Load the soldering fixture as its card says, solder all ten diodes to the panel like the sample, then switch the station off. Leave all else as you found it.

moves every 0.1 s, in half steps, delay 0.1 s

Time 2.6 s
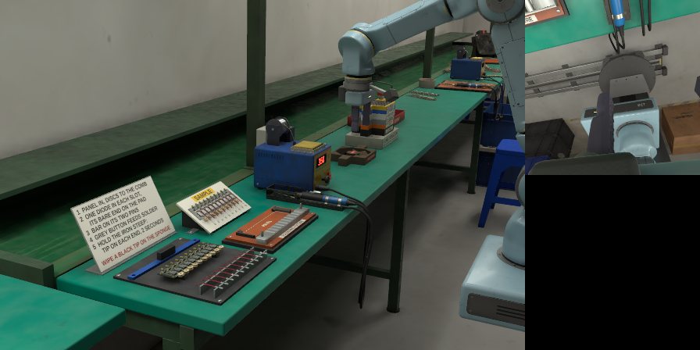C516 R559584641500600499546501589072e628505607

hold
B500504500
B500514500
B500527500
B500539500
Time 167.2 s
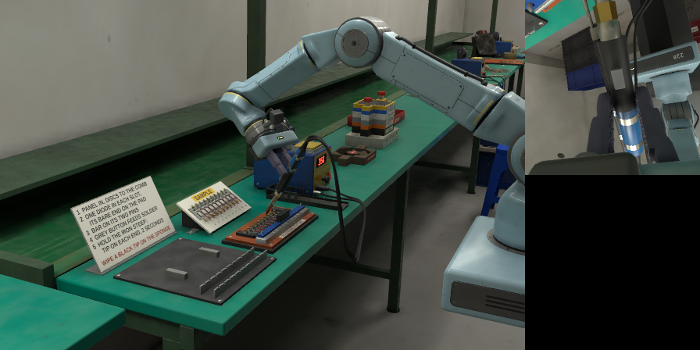C516 R518598601550567445573500568020e554527592

R544500586
R544500581
R538498573
R528498553
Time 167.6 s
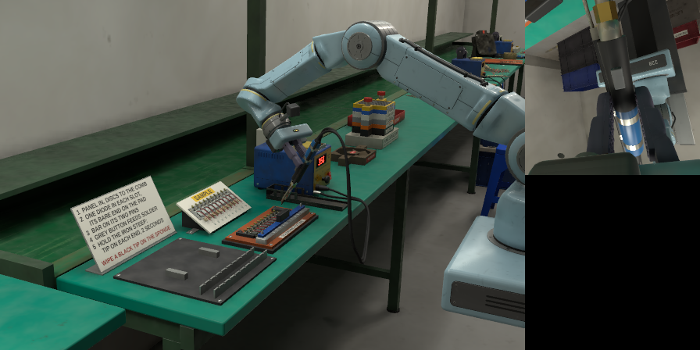C516 R528598619550567445573500568020e560530601

R517498532
R508500514
hold
R500500500
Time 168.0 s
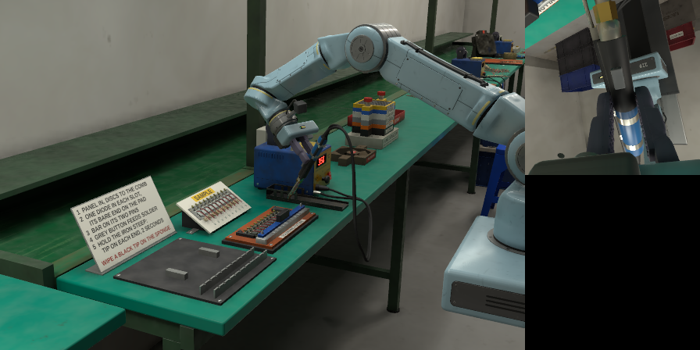C516 R530598623550567445573500568020e561531603

R500498500
hold
hold
R493500485
R484500467
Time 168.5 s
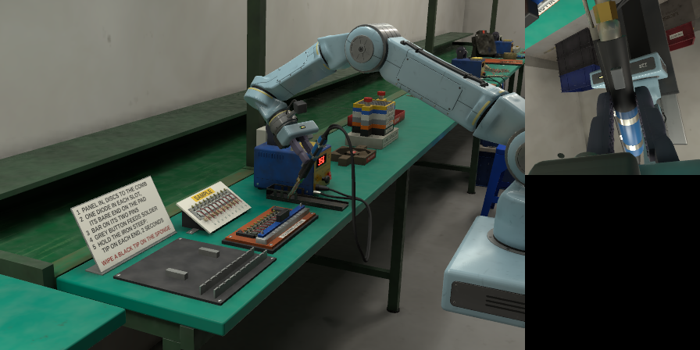C516 R530598623550567445573500568020e561531603

R470500441
R459502419
R451502406
R451502403
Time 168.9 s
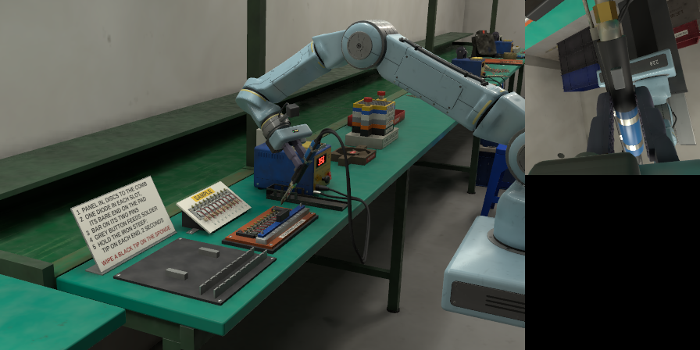C516 R524599611551567445573500568020e557529597

R453502407500500500500
R457504416
R469510439
R482514464
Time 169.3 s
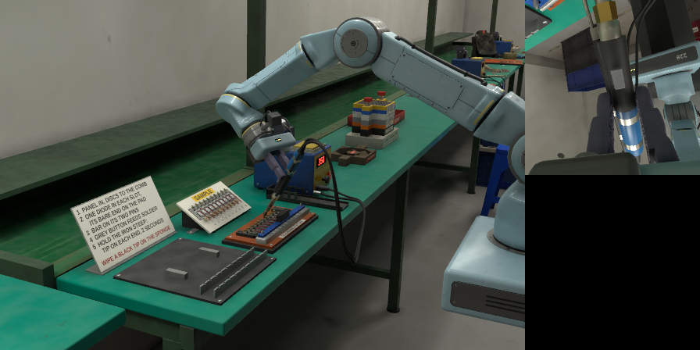C516 R514600591551567446573500568020e552527587

R493508485
R497502495
hold
hold
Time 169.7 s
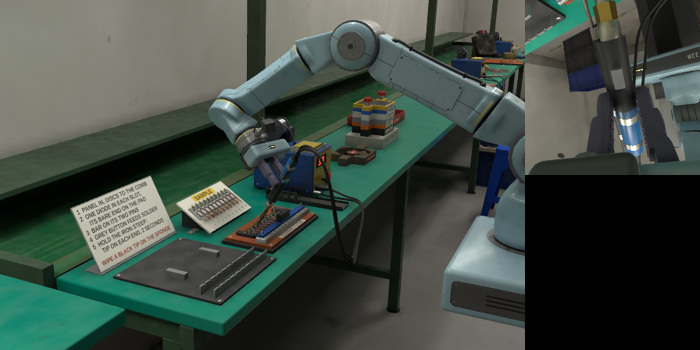C516 R511602586551567446573500568020e550528584

hold
R503502501
R503506501
R500506500
R500504500
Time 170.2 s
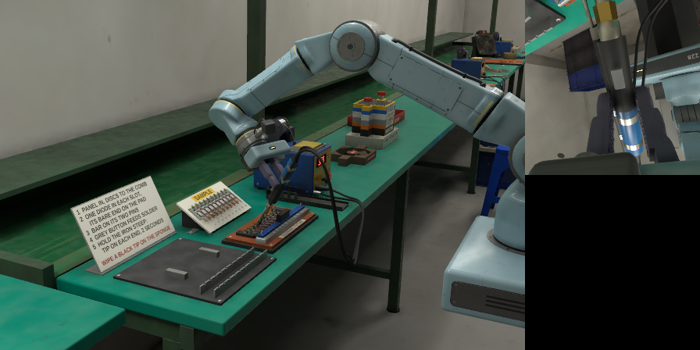C516 R511602586551567446573500568020e550529584

R500502500
hold
hold
hold
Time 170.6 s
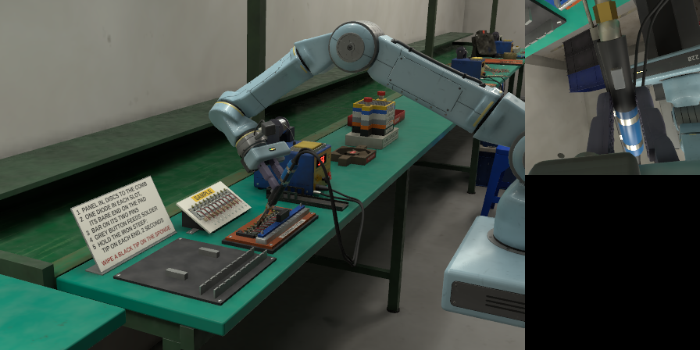C516 R511603586551567446573500568020e550529584

hold
hold
hold
hold
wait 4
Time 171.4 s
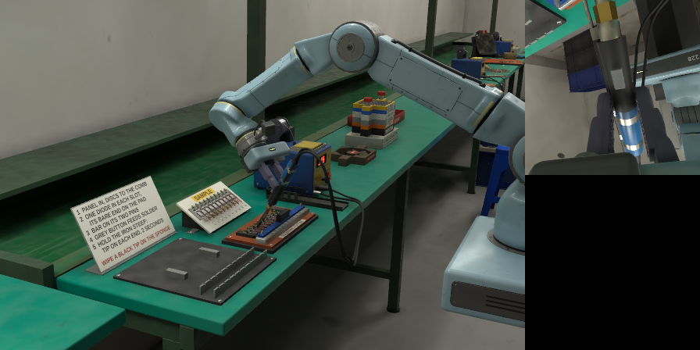C516 R511603586551567446573500568020e550529584

hold
hold
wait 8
R500488500
R503476505
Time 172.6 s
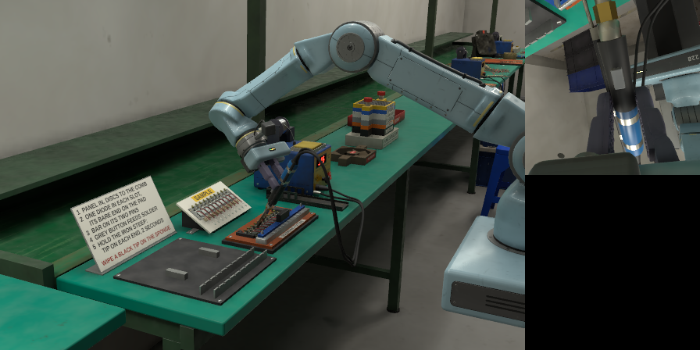C516 R511603586551567446573500568020e550529584

R511478521
R521486541
R532494563
R541496581
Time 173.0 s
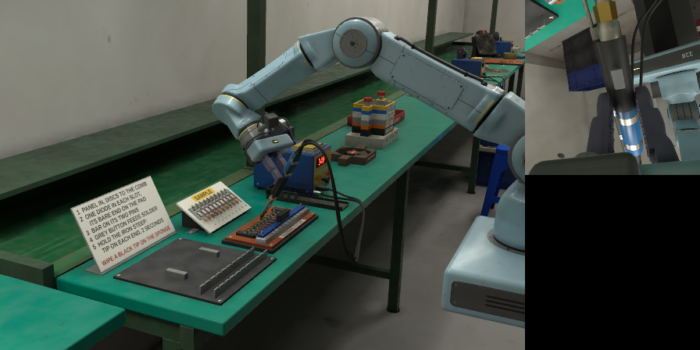C516 R514599591551567446573500568020e552527587

R546498589
R545498587
R543498584
R540498579
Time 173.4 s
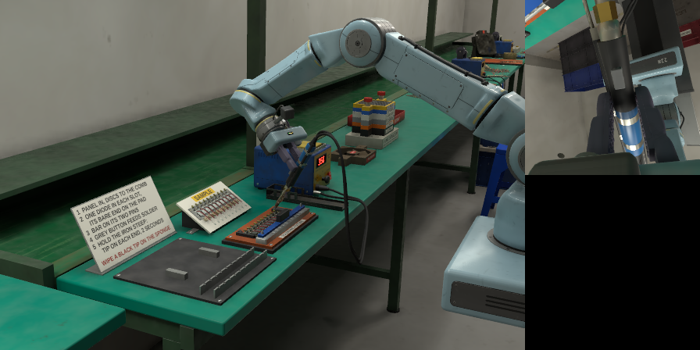C516 R524599612550567446573500568020e559529599

R531498556
R518498533
R510500515
hold
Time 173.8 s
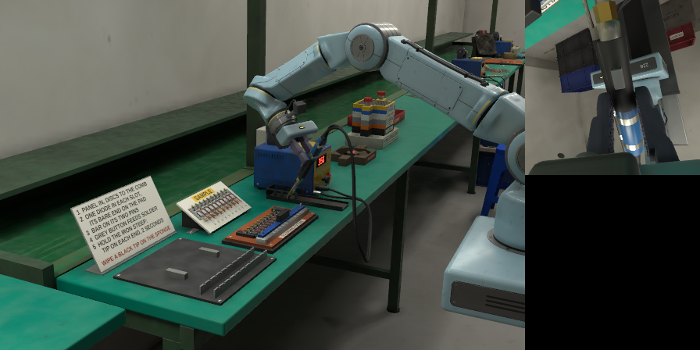C516 R530598623550567446573500568020e561531603

hold
R499498498
hold
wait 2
R501502506502498503500
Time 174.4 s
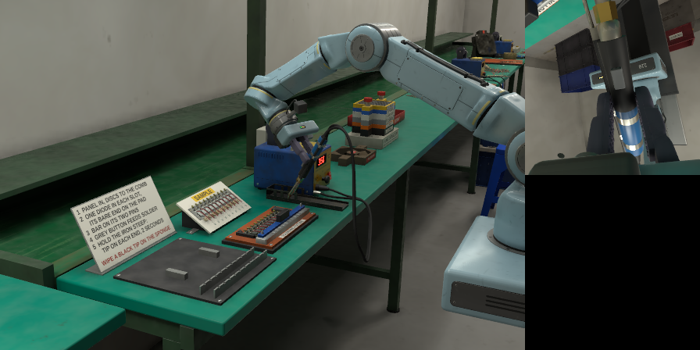C516 R530598623550567446573500568020e561531604

R505506511507496507500
R510510520511494514500
R512514530515490521500
R512514535520490525500
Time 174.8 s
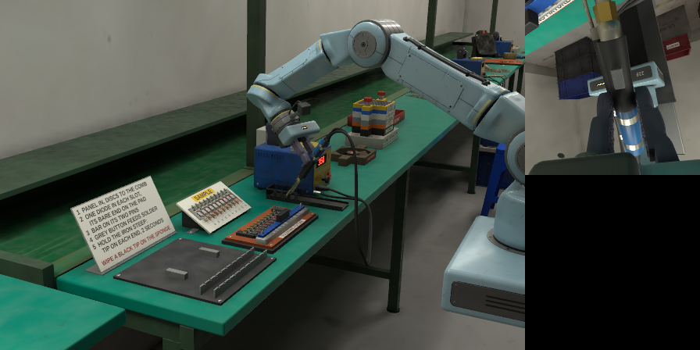C516 R531600626548573451571501570020e563528603

R512518535521490527500
R513520536522488528500
R513522536522488528500
R513524536520488528500
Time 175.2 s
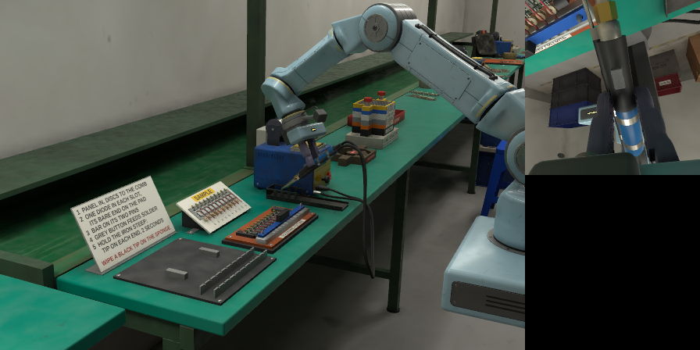C516 R534604634535588467564504576020e569520603

R512528538520488528500
R512532538521490527500
R512532538522490528500
R512534538522488528500
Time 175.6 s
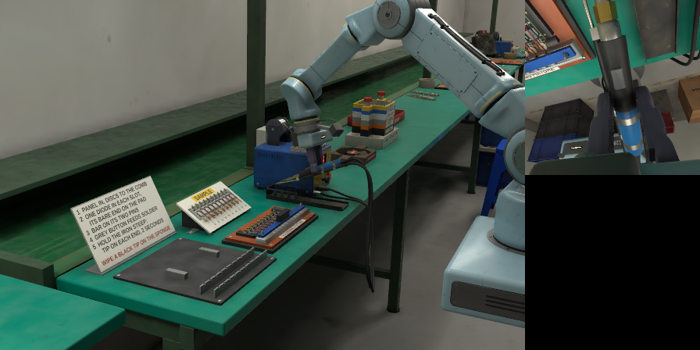C516 R537612643514598486556504583020e577513605

R512536538521488527500
R511534533520490525500
R510534531518490524500
R508538524514492519500
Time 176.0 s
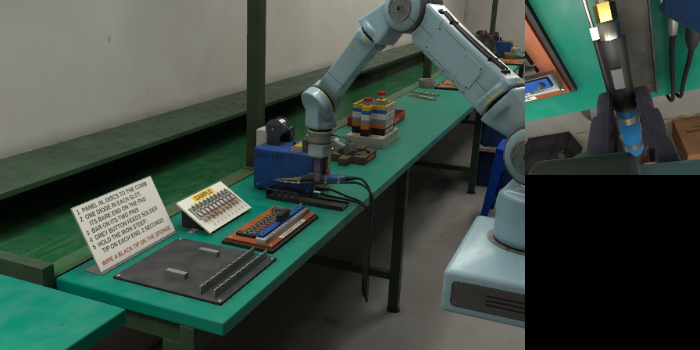C516 R539620650494600502549501587020e584512610

R507544515510494512500
R501544506
R501540502
R500530500
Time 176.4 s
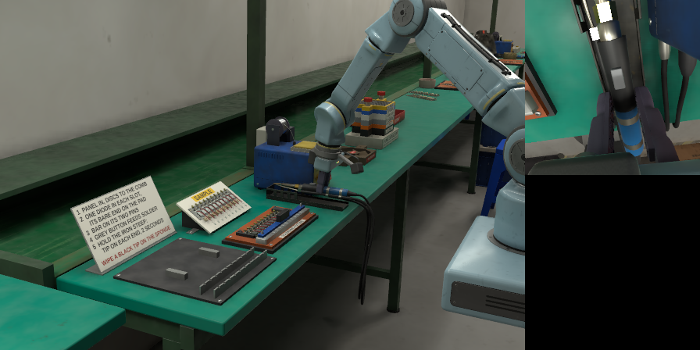C516 R540628653486599507545500589020e584515613

R500518500
hold
R500502500500500500514
hold
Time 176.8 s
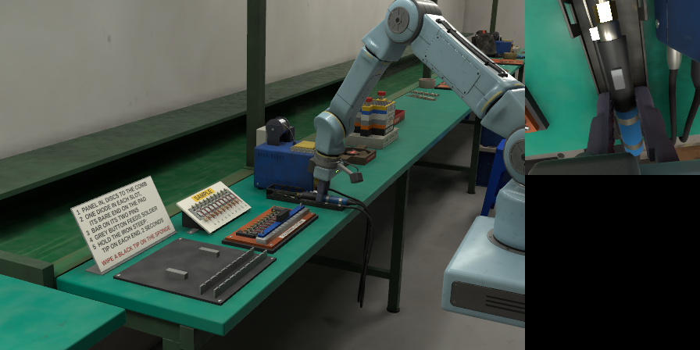C516 R540632653486599508545500589020e583518615

R499500498500500500500
hold
R500500500
hold
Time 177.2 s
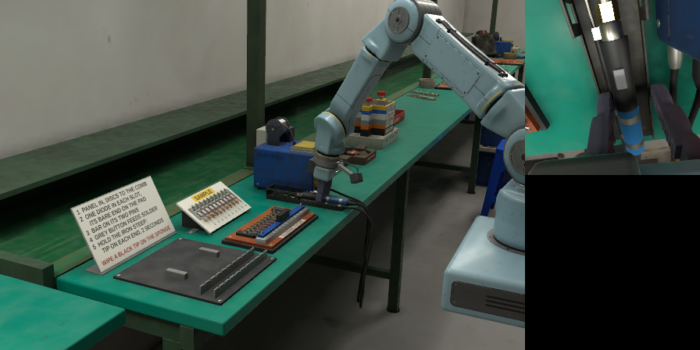C516 R540633653486599508545500589035e583518615

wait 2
R497492495
R496480490500500500465
R499464494
R505454504501500502500
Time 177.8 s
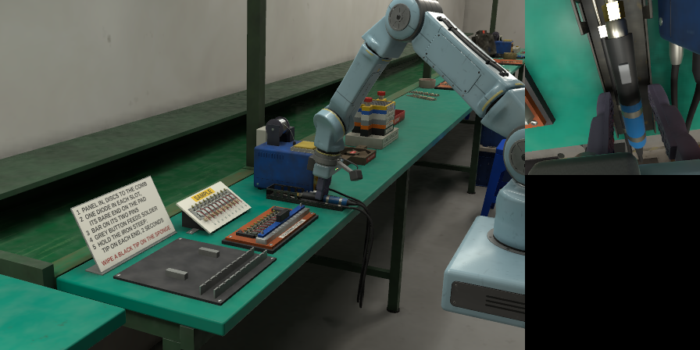C516 R539628652486599508545499589021e584515613

R520464525504500507500
R535478549506500513500
R549490571509500518500
R554496582511500521500
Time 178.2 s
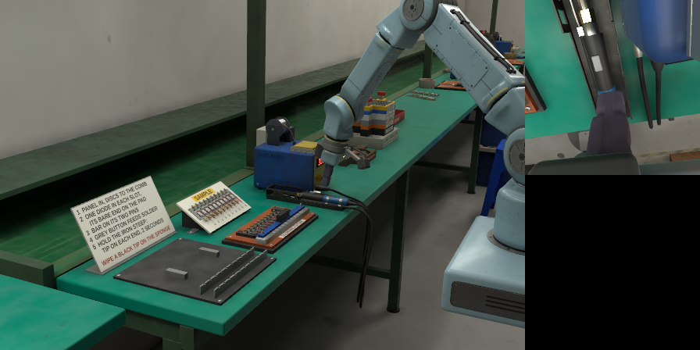C516 R546623662478597512545499589000e595512617

R551504589510500524500
R544510593511500526500
R538514587512500523500
R528516575510500520500
